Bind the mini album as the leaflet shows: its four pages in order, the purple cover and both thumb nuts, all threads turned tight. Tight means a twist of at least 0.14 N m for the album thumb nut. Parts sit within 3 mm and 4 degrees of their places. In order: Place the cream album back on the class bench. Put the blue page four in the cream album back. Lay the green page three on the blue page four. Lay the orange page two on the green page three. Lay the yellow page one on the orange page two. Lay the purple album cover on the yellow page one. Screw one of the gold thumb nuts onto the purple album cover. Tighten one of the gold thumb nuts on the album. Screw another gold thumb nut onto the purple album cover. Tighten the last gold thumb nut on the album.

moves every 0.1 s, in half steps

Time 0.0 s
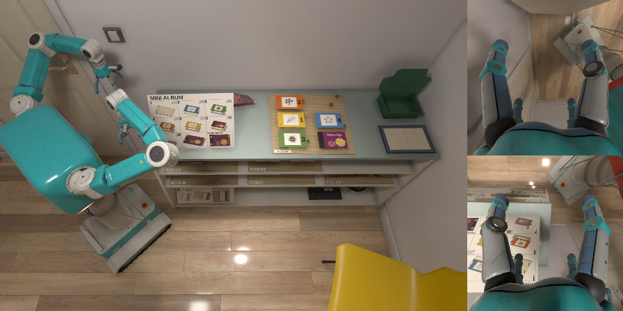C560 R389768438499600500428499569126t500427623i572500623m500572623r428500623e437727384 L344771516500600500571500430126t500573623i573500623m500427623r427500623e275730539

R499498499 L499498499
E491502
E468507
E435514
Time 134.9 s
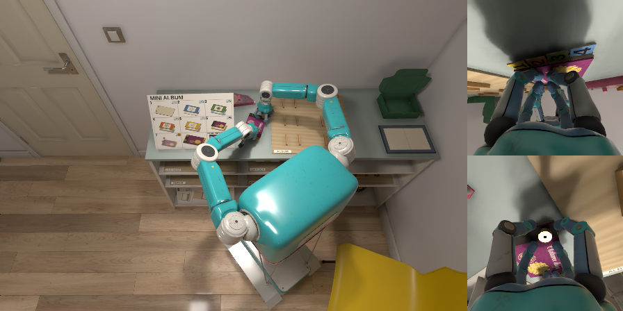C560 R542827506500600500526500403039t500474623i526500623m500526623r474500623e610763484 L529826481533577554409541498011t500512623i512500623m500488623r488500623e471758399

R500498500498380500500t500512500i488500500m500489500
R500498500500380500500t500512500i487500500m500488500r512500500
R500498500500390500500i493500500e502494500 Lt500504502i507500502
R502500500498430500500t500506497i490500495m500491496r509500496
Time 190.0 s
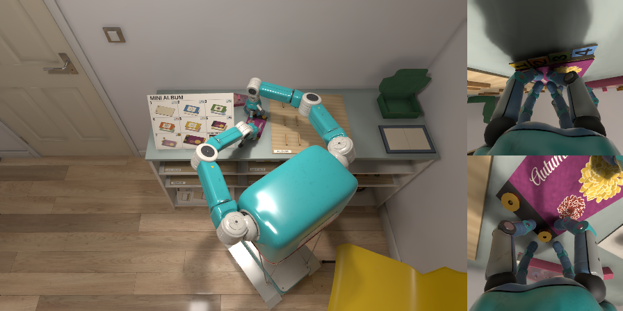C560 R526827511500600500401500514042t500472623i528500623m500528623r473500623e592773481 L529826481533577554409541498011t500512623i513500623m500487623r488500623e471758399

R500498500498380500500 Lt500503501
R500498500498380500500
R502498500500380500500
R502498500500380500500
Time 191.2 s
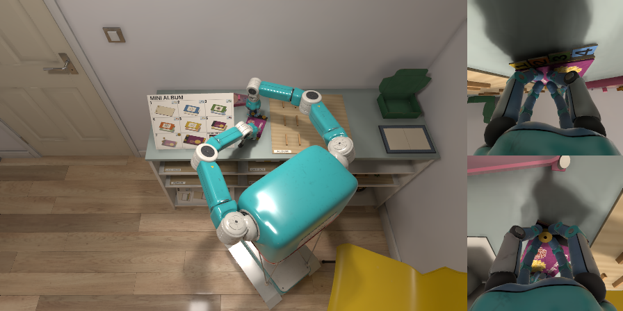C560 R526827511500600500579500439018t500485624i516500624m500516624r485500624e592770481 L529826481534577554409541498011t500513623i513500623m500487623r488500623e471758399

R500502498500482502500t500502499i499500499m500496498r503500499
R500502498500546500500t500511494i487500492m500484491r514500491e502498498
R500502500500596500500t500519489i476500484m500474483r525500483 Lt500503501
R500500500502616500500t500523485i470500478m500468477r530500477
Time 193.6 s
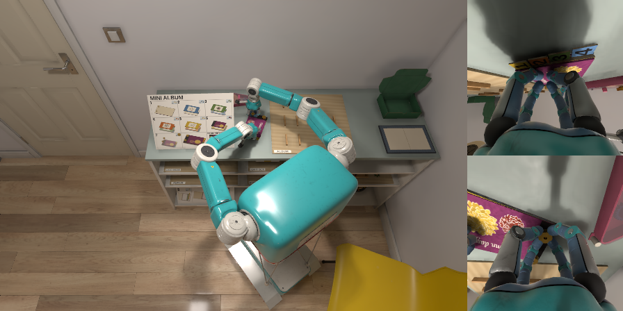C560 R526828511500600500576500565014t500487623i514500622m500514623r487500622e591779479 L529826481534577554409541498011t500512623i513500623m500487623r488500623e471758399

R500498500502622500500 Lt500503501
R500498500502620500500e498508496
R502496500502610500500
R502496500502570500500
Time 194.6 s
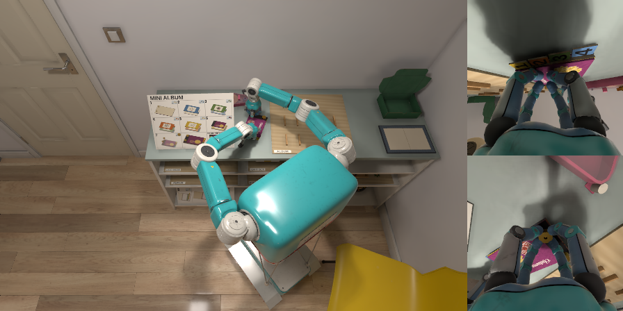C560 R526828511500600500598500483015t500486623i515500622m500514623r486500623e591781478 L529826481534577554409541498011t500513623i513500623m500487623r488500623e471758399

R502494500t500498500i502500500m500502500r498500500
R502492500t500497500i503500500m500503500r497500500
R500494500500492500500t500496499i503500499m500503499r497500499
R500496498500450500500t500488499i511500500m500511499r488500499
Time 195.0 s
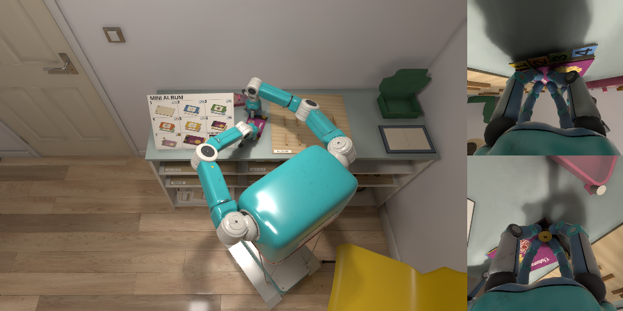C560 R526827511500600500599500490023t500482623i518500622m500518623r483500623e591781478 L529826481534577554409541498011t500513623i513500623m500487623r488500623e471758399

R500498498500404500500t500490500i509500501m500510500r489500500
R502498500498384500500i508500501
R502498500498382500500e504484506
R502498500498380500500
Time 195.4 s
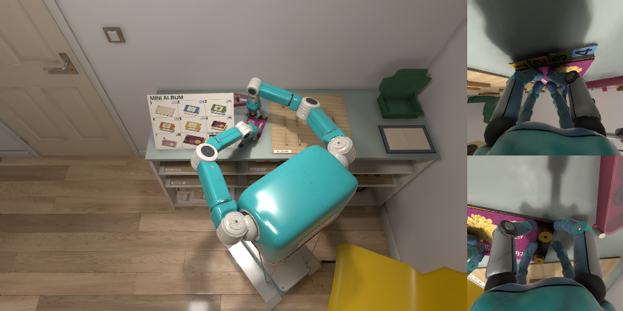C560 R526827511500600500573500568041t500473623i527500623m500527623r473500623e591779479 L529826481534577554409541498011t500513623i513500623m500487623r488500623e471758399

R502496500498380500500
R500498500498378500500
R500498500500380500500
R502498500500380500500
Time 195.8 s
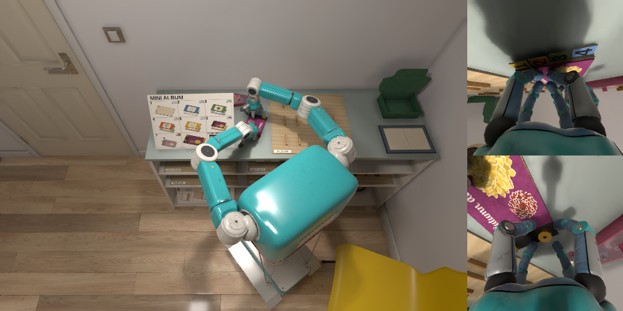C560 R526827511500600500492500600041t500473623i527500623m500527623r473500623e592777479 L529826481534577554409541498011t500513623i513500623m500487623r488500623e471758399

R502498500498380498500
R500498500498380498500e498482504
R500498498498378500500
R502496498498380500500
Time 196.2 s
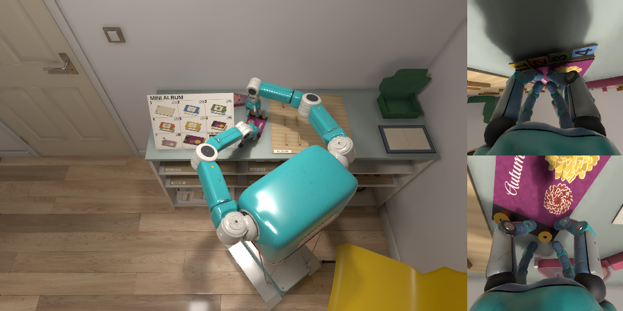C560 R526827511500600500424500564041t500473623i527500623m500527623r473500623e592774480 L529826481534577554409541498011t500513623i513500623m500487623r488500623e471758399

R500498498498380500500
R500498500498380500500
R502498500498380500500
R502498500500380500500
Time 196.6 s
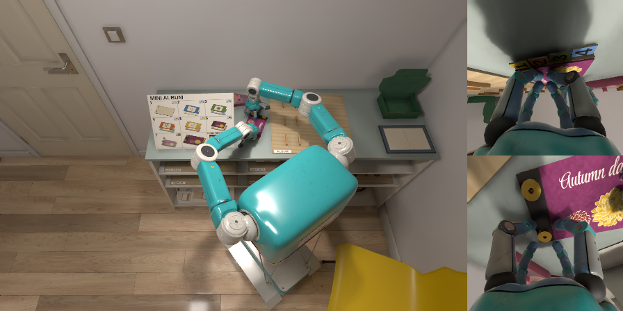C560 R526827511500600500402500480041t500473623i527500623m500527623r473500623e592773481 L529826481534577554409541498011t500513623i513500623m500487623r488500623e471758399

R500498500500380500500
R500496500498380498500e498490500
R500498500498380498500
R500498500498380500500
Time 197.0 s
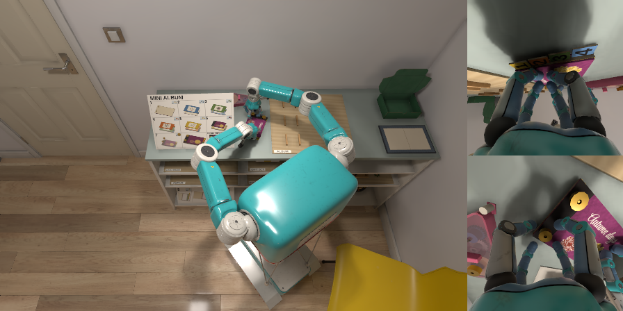C560 R526828511500600500465500406041t500473623i527500623m500527623r473500623e592771481 L529826481534577554409541498011t500513623i513500623m500487623r488500623e471758399

R502498498498380500500t500504500i496500500m500496500r503500500
R502496498500380500500t500511500i488500500m500488500r511500500
R500498500500380500500t500511500i488500500m500488500e502490502
R500498500498380500500t500512500i487500500m500487500r512500500
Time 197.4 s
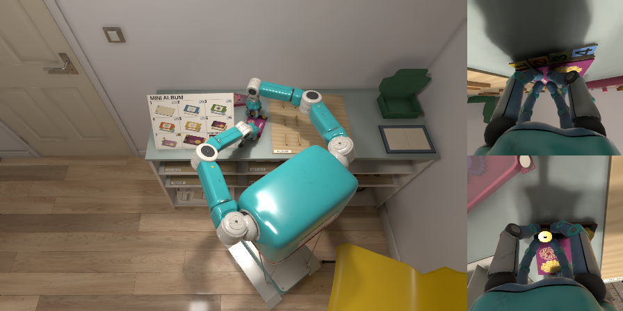C560 R526828511500600500551500414022t500483623i518500624m500518624r481500623e593770481 L529826481534577554409541498011t500513623i513500623m500487623r488500623e471758399

R502498500498388500500t500508500i494500499m500494499r511500500
R502500500500430500500t500503500m500496499r505500500
R500502498500484500500t500505497i492500496m500491496r506500497
R502502500500546500500t500515491i477500487m500477487r520500487
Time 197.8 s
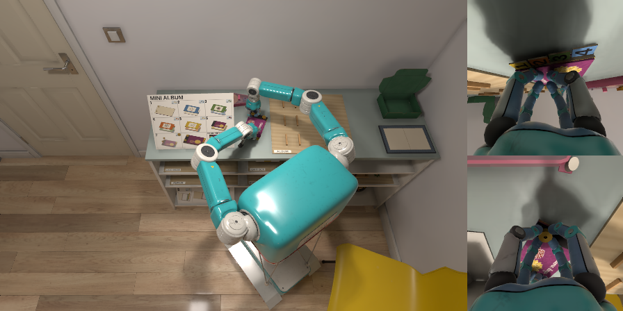C560 R526828511500600500578500438016t500485623i515500623m500515624r485500623e593769481 L529826481534577554409541498011t500513623i513500623m500487623r488500623e471758399

R502502500500594500500t500524484i466500476m500466475r531500476
R502500500502616500500t500524484i467500475m500466474r531500476e500502500
R500498498502620500500t500524483i467500474m500466473r532500475
R500498498502622500500t500525483i466500473m500465472r533500474
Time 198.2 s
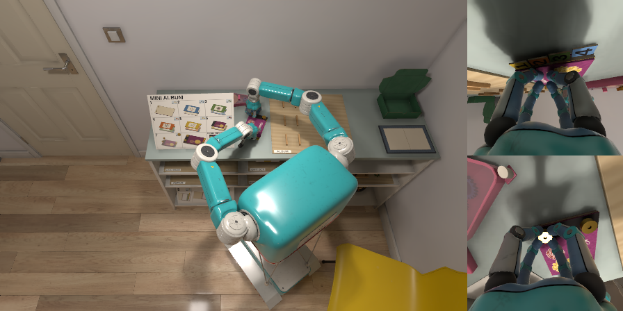C560 R526828511500600500516500401014t500487623i514500623m500514623r486500622e593770481 L529826481534577554409541498011t500513623i513500623m500487623r488500623e471758399

R500498498502620502500
R500498498502620502500
R500498498500620500500t500523485i468500477m500467476r530500478e498502498
R500498498500620500500t500525483i466500473m500465472r532500474
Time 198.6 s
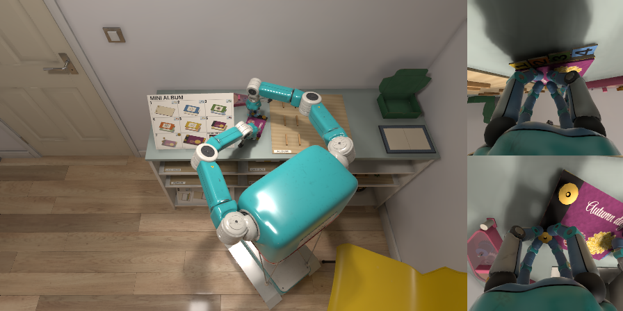C560 R526828511500600500424500434014t500487623i514500623m500514623r486500622e592772481 L529826481534577554409541498011t500513623i513500623m500487623r488500623e471758399

R500498498502622500500t500523485i468500477m500467476r530500478
R500498498502620502500t500519488i473500482m500472481r526500483
R500498500502620502500t500522486i470500478m500469477r529500479
R500498500502620500500t500524484i467500475m500466474r531500476
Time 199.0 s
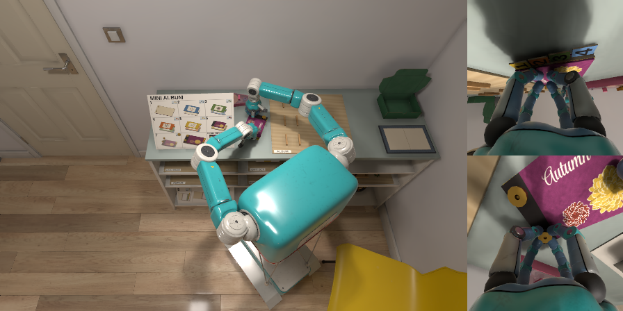C560 R526828511500600500400500507014t500486623i514500623m500514623r486500622e593774480 L529826481534577554409541498011t500513623i513500623m500487623r488500623e471758399

R500498500502622500500t500523485i468500477m500467476r530500477e498504498 Lt500502502i508500504
R500498500502620500500t500521487i471500480m500470479r527500481
R500498500502620500500t500522486i470500479m500469478r529500479
R500498500502622502500t500523485i469500477m500467476r530500477 Li508500503
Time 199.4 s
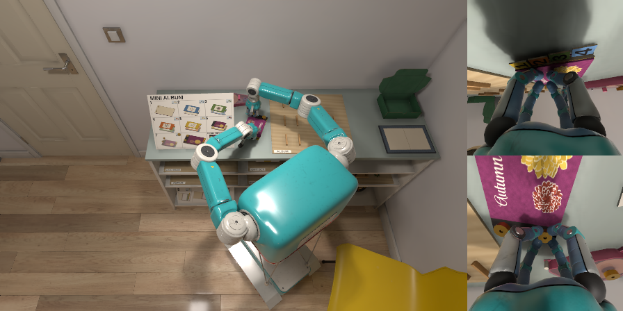C560 R526828511500600500453500588014t500486623i514500623m500514623r486500622e592775480 L529826481534577554409541498011t500512624i513500624m500487623r488500623e471758398

R500498500502622502500t500521487i471500480m500470479r528500480 Lt500503501
R500498500502620500500t500518489i474500484m500473483r525500484e500508496
R500498500502620500500 Lt500503500
R500498500502620500500 Li508500502
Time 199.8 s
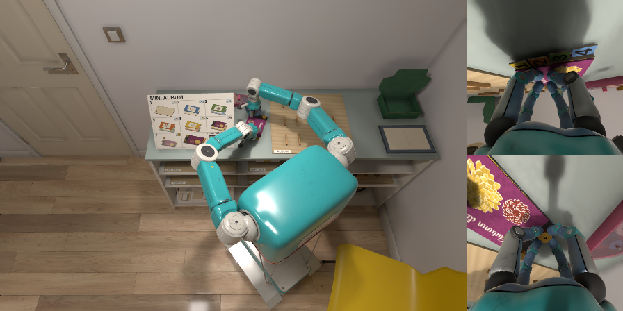C560 R526828511500600500539500592014t500486623i514500623m500514623r486500623e592777479 L529826481534577554409541498011t500513623i512500624m500487623r488500623e471758398

R502498500502622502500t500520488i473500482m500471481r526500482e502510498
R502498498502622502500t500522486i470500478m500468477r529500478
R502498498500622500500t500524484i467500475m500466473r532500475
R500498498500620500500t500525482i466500473m500465471r533500473
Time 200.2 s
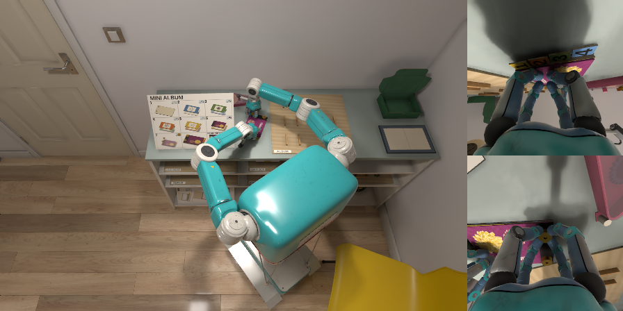C560 R527828511500600500597500525014t500487623i514500623m500514623r486500622e591780478 L529826481534577554409541498012t500513623i513500623m500487623r488500623e471758399

R500498498502612500500e496508496
R500498498502570500500
R500498498500528500500
hold
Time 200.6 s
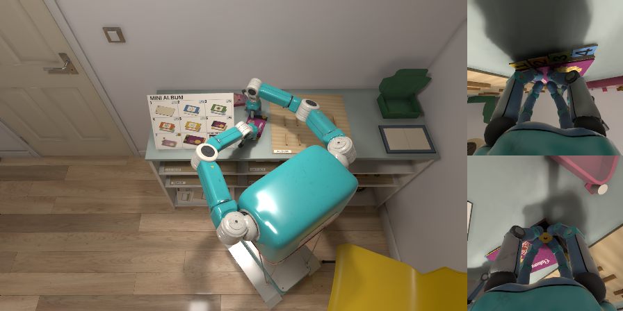C560 R527828511500600500599500484014t500487622i514500623m500514623r487500622e591781478 L529826481534577554409541498012t500513623i513500623m500487623r488500623e471758399

hold
R500496498t500519488i472500481m500471480r526500482
Rt500507497i489500495m500489495r510500495 Lt500502502
R500494498t500499500i501500500m500501500r499500500
Rt500498500i502500500m500502500r498500500
R500494500t500497500i503500500m500503500r497500500
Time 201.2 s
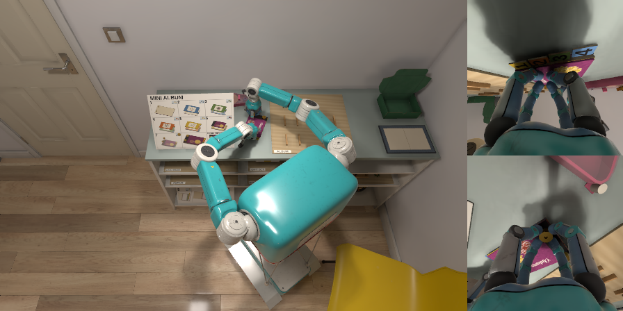C560 R526828511500600500599500483019t500485623i517500624m500517624r484500623e591781478 L529826481534577554409541498011t500512623i513500623m500487623r488500623e471758399

R500494500500494500500t500496499i503500499m500503499r496500499
R500496500500454500500t500488500i512500499m500512499r488500500
R502498500498410500500i510500499m500510499r489500500 Lt500503501i508500504
R502498500498390500500i508500500r492500501
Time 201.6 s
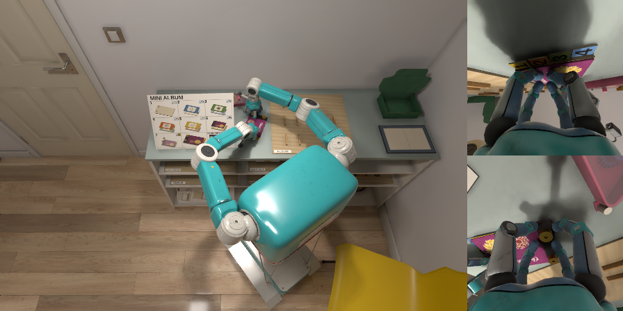C560 R526827511500600500598500517036t500475623i524500623m500525623r476500622e591780478 L529826481533577554409541498011t500512623i513500623m500487623r488500623e471758399

R502498500500388500500m500503500
R500498500498388500500
R502496500498386500500r499500500e504484506
R502498500498388500500
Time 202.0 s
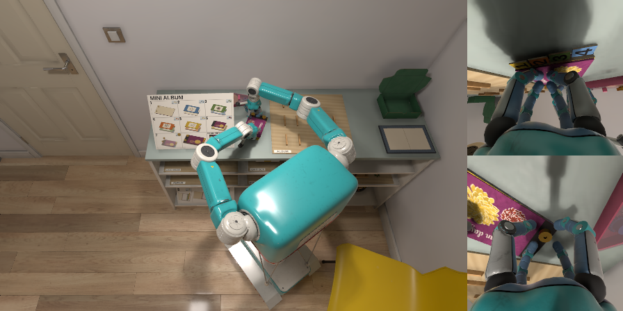C560 R526827511500600500543500590042t500472623i527500623m500528623r473500623e592777479 L529826481534577554409541498011t500513623i513500624m500487623r488500623e471758398

R502498500498386500500t500504500i496500500m500496500r504500500 Li509500503
R500498500498386500500t500511500i489500500m500488500r512500500
R500498500500386500500t500511500i489500500
R502498500500386500500t500512500i488500500m500488500r512500500
